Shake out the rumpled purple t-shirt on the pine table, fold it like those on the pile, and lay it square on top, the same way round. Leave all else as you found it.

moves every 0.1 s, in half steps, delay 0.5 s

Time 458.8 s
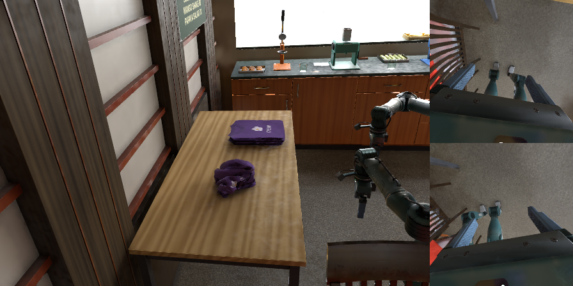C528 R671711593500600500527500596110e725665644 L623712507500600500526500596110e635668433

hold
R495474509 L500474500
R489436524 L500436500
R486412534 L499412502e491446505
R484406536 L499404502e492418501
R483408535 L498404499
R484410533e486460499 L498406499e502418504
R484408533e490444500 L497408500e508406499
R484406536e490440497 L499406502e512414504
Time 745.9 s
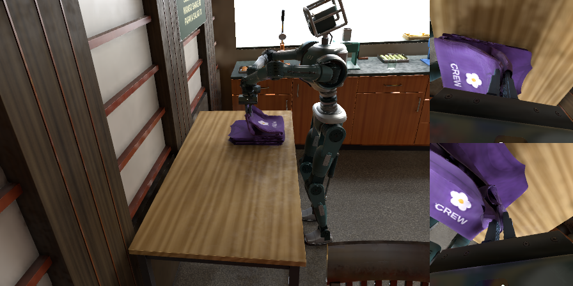C528 R544707777493600501423494563009e582646842 L536707728500600500401500516008e567621667

R485524503 L485522503
R483522502500504503500 L483522502
R483522502500506503500 L483524502
R485524503499506502500 L483524505
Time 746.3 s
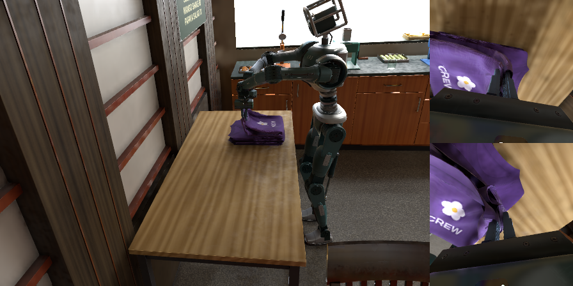C528 R537714778491600501426493567009e581649840 L530714730500600500401500516008e566627671

R485524503499506502500 L483524505
R483520502 L483522502
R489512501
L497502500
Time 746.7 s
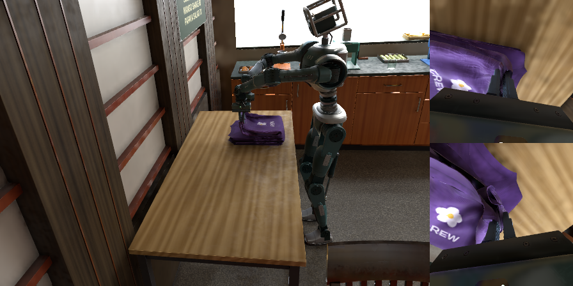C528 R533720779490600501428492569009e581651838 L526720730500600500401500516008e565631674

L500500500
R500500500500502500500
hold
hold
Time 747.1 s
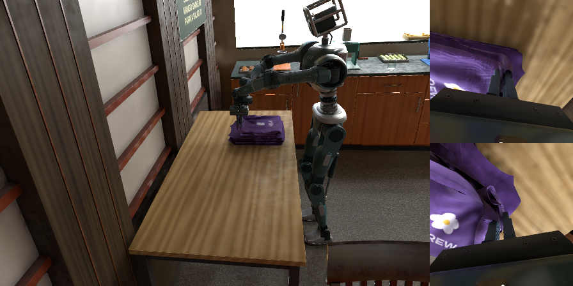C528 R530724779490599501430492571009e580654836 L522725731500600500401500516008e564636677

hold
hold
hold
hold
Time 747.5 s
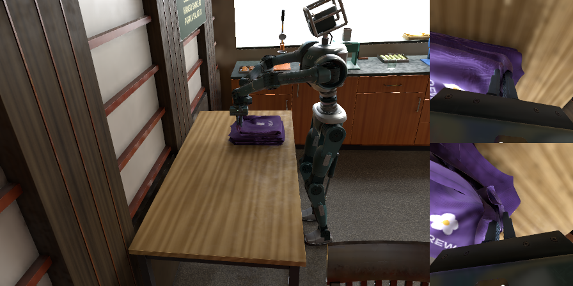C528 R530725779490599501431492572009e580654836 L522725731500600500401500516008e564637677

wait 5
R495506503500498503500 L494506501
R489514507502498504500 L490514500500498500500
R488518509502498504500 L489518501
R488516506502496504500 L487516500
R488514506502496504500 L487516500
R489516507502498504500 L487516500
R489518507501496506500 L489518501
R488518509502496507500 L489520501
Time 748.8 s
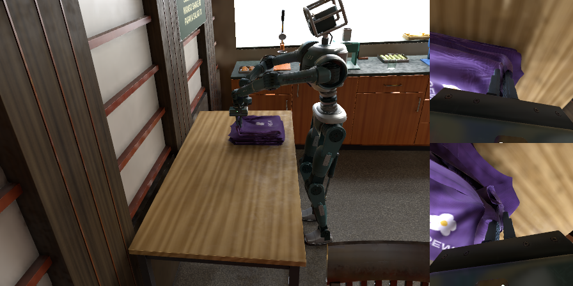C528 R529726780488599502430491571009e580654836 L521726731500600500401500516008e564638678

R488518509502496507500 L489520501
R491518505501496506500 L490518500
R493512505502498504500 L493510499
Le498496509
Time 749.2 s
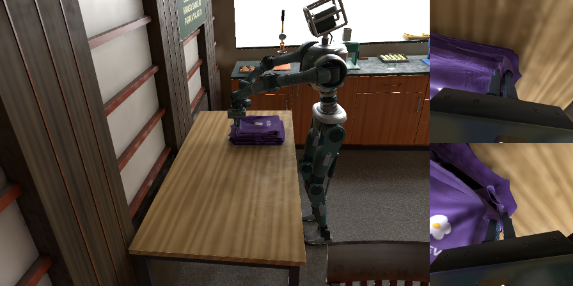C528 R527730781486599503428488569009e580656835 L519730731500600500401500516008e564642681

hold
hold
hold
hold
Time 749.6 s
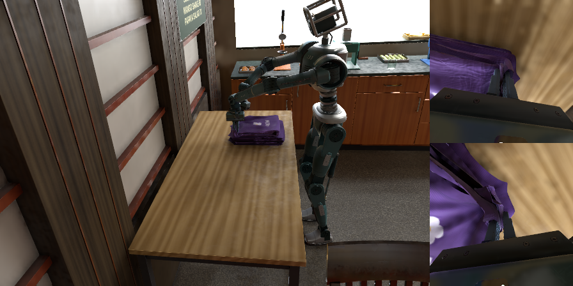C528 R524734783481598503426484566009e581657835 L516734731500600500401500516008e565646684

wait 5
R507486498501498498500 L508486496
R515468497 L517470495
R519460495 L521464496
R521462493501498498500 L520462498
R518462494 L520462498498498499500
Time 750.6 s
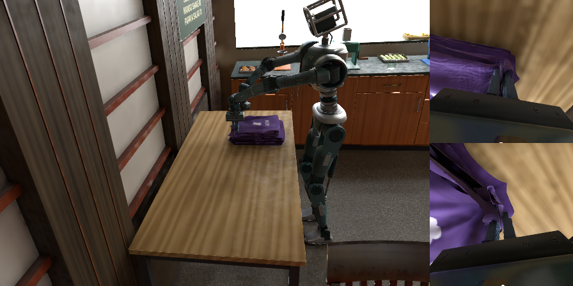C528 R524734783481598503426483565009e581657835 L516734731500600500401500515008e565645685

R518462494500498497500 L520462498
R521462493 L520462498
R522462494501498498500 L521460496
R526462493501494498500 L528460497
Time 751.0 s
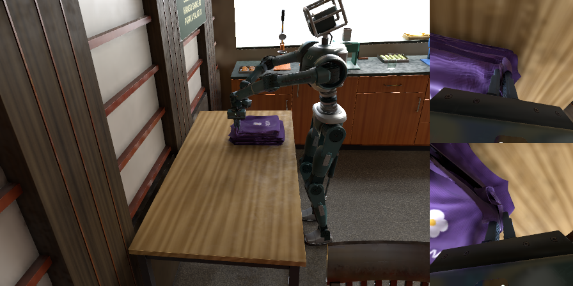C528 R527729782481598503425484565009e581655837 L519729731499600500401499516008e564640680

R532460492501494498500 L532460495e507460475
R536458493500494497500 L535458494e507460478
R536458493500494497500 L536458493e509464476
R536460493502492497500 L536458493e509466479
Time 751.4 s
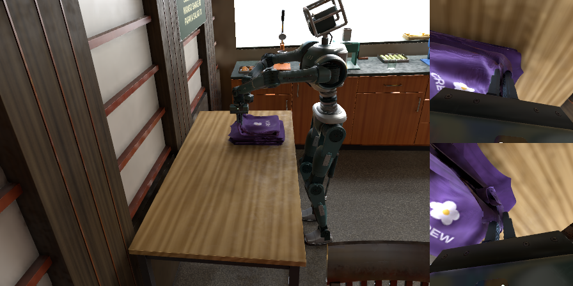C528 R531720781483598503424485563009e581651839 L523720730500600500401500515008e564633676

R533460493502492497500 L535458494
R536458493500494497500 L537458496
R536458493500494497500 L537458496
R535462494501494496500 L536462493
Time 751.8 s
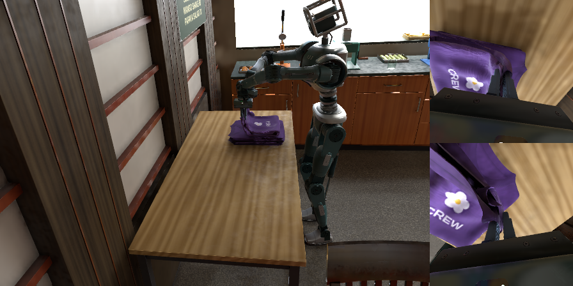C528 R538711779484599503421485560009e582647842 L530711729499600500401500515008e566625670

R533466493501494496500 L536466493
R532468495501494496500 L533468493500502500500
R532468495501492496500 L535466494
R533466493501492496500 L535466494
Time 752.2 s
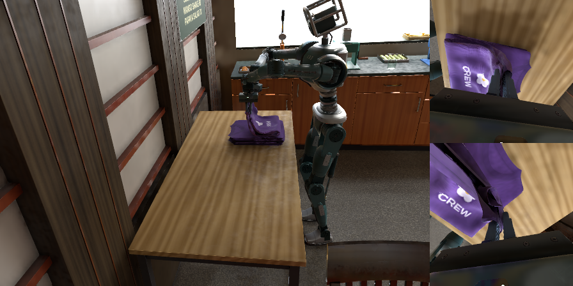C528 R546702777485599502418487556009e583643844 L538702728500600500401500515008e568617665

R533466493500494497500 L535468494e514474488
R532466495500494497500 L535466492e517472485
R532468495501494496500 L536466493e517476485
R533468493501494496500e498478499 L535466494e515480484
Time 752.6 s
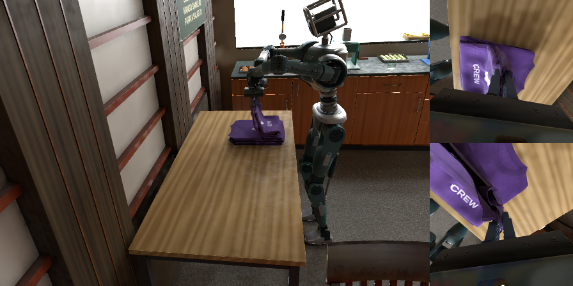C528 R553694776488599502415489552009e584639845 L546694726499600500401499516008e571612661

R533466493501492496500 L533466493501502498500e517480485
R529470495501492496500 L533470493
R527474495500494497500 L532474495498502499500
R527476495500494497500 L531476496
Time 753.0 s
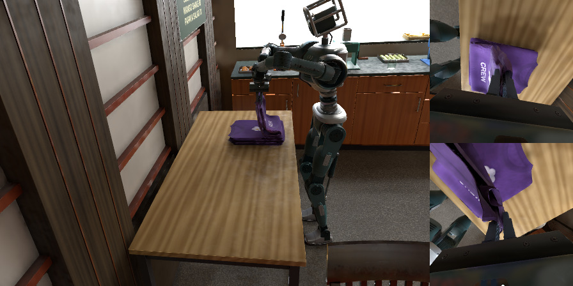C528 R561686775490600502412491547009e584636846 L554686725499600500401499516008e575606657

R527476495500494497500 L529476495500502500500
R528476494499492494500 L531476493
R528476494499492494500 L532474495500502500500
R527476495500494497500 L531474496
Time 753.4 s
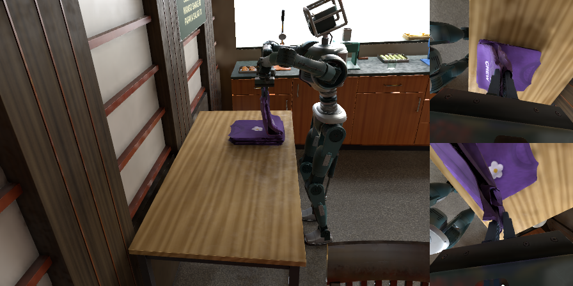C528 R568679773493600502410493543009e584631845 L562679723500600500401500517008e578602653

R525476497500494497500 L529476495
R527476495501492496500 L531476493501502498500
R525476494500492497500 L531476493
R524482496501494498500 L529482495500502500500
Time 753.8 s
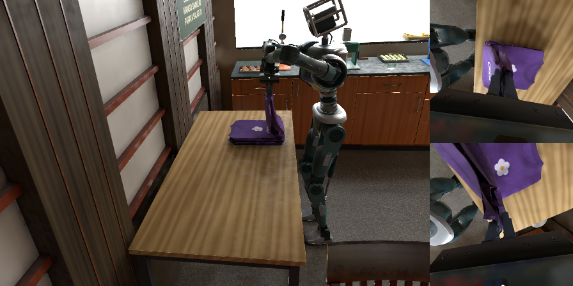C528 R574673772496600501408496538009e584629845 L569674722500600500402500518008e581599651

R522488497501496498500 L525488497
R520492498500496497500 L522492497498502499500
R518492496500494497500 L524492496498504499500
R518492496 L525492497
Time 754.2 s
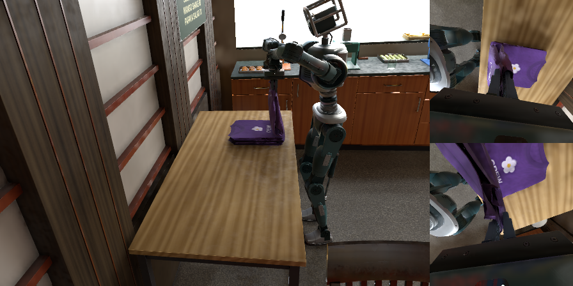C528 R580668771498600501406498534009e583626844 L576668721500600500402500519008e585596648

R521492496500496500500e500488500 L524492496500502500500
R521490496498494499500e501488498 L524490496
R520492498e501490498 L522492497501502498500
R511496499 L514496498
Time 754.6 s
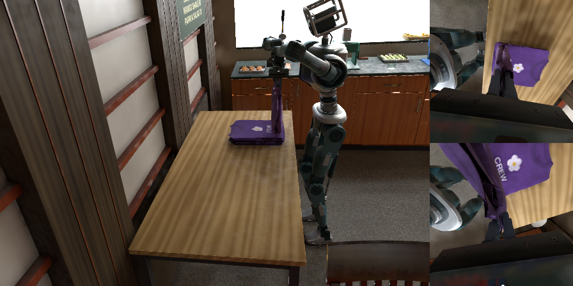C528 R585665770499600501405499530009e583624843 L581665720500600500402500521008e587594647

R503498500501498498500 L504498498500500500500
hold
hold
hold
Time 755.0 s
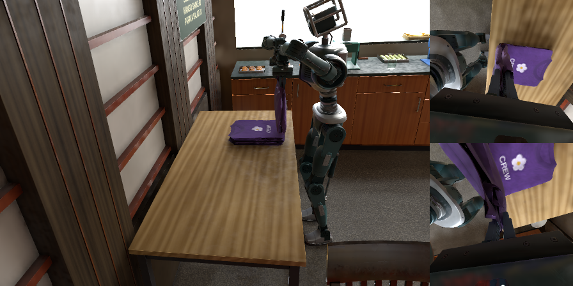C528 R589663770500600500404500526009e583622842 L587663719500600499403500523008e589592646

hold
hold
hold
hold
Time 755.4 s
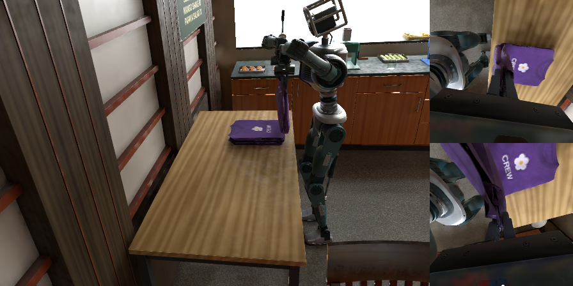C528 R590662769501600501403501525009e583621842 L589663719500600500403500523008e589592646

hold
hold
hold
hold
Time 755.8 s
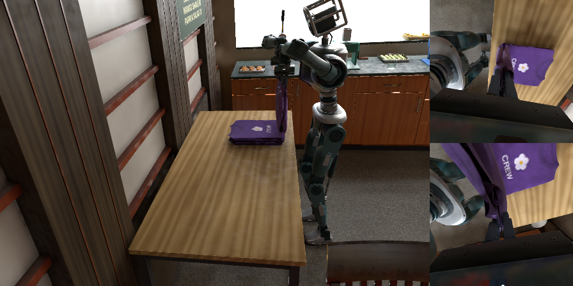C528 R590662769501600501403500525009e583621842 L589663719500600500403500523008e589592646

hold
hold
hold
hold
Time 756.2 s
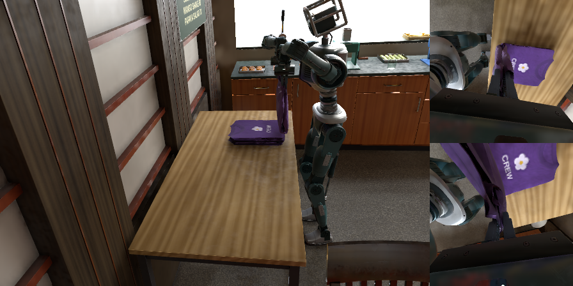C528 R590662769501600501403501525009e583621842 L589663719500600500403500523008e589592646

hold
R500508500499498502500 L499506502
R497516500499496502500 L498514503
R497518500500494500500 L496518502e496500505
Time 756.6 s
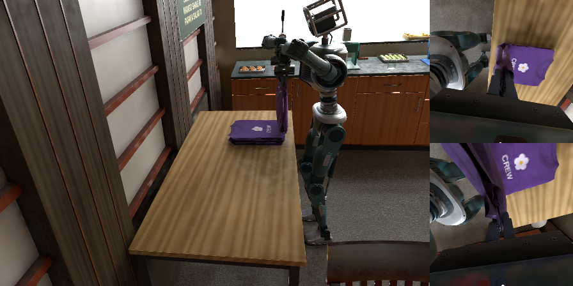C528 R590662769501600501403501525009e583621842 L589663719500600500403500523008e589592646

R497518500 L496518502502502501500
R497518500499496502500 L496516502
R496518499499494502500 L493518502
R492518501 L489520501500498500500
R488520503502496501500 L483520502
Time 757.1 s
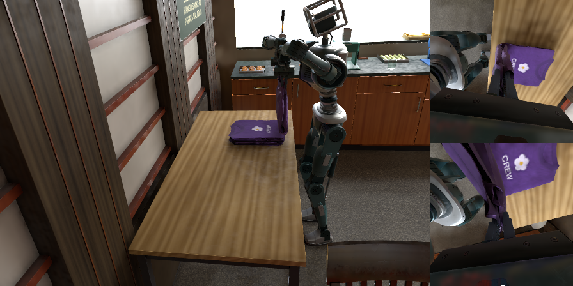C528 R590664769500600500403500524009e583622842 L588664719500600500403500523008e589593646

R488522503500496503500 L482522504500498500500
R488522503500496503500 L480522502500498500500
R485520503500498503500 L479518504500498500500
R482516504500500503500 L479516504500496500500
